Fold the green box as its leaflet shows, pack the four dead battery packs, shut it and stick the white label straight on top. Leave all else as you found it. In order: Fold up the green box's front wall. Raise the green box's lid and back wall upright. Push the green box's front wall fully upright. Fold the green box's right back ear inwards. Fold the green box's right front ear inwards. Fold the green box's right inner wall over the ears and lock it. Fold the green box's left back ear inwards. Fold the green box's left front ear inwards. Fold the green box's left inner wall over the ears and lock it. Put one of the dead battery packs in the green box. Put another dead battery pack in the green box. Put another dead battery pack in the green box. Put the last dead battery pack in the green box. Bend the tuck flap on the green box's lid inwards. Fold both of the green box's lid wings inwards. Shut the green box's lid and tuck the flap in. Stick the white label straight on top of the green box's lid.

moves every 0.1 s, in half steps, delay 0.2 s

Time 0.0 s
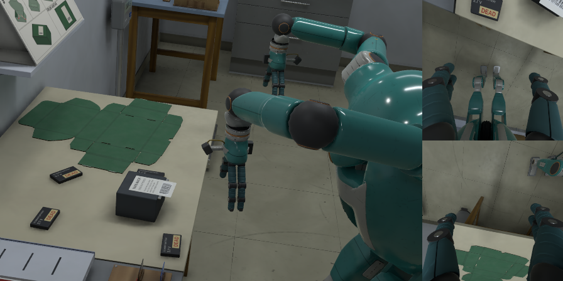C528 R575702733500600500520500402126t500425646i512574647m488574647e648652729 L537704576500600500480500598126t500575645i512426647m488426647e565623511

hold
B501499500
B502497498
B504494496
B506490494
B508487493
B509484491
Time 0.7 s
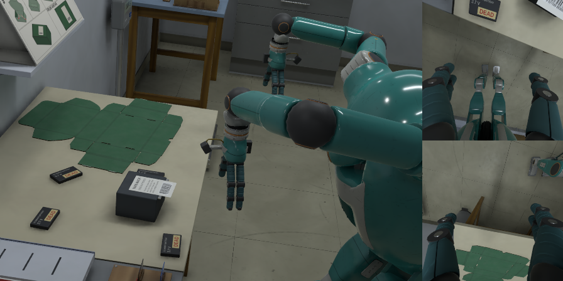C528 R575702735500600500519500402126t500425646i512574647m488574647e647652731 L535704579500600500481500598126t500575645i512426647m488426647e562623514

B511482489
B513479488
B515476487
B516473485
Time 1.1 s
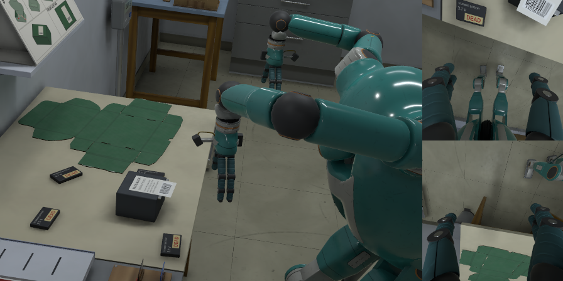C528 R573702742500600500516500401126t500425646i512574647m488574647e646652736 L530704587500600500483500599126t500575645i512426647m488426647e556624520

B517471483
B518469482
B519467481
B520466481
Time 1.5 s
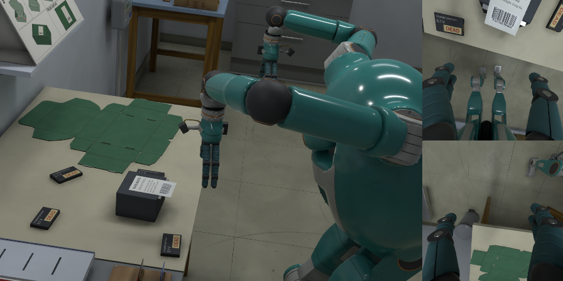C528 R571702756500600500512500401126t500425646i512574647m488574647e644652745 L521704602500600500488500599126t500575645i512426647m488426647e544623534

B522464480
B522463479
B522462478
B523462478
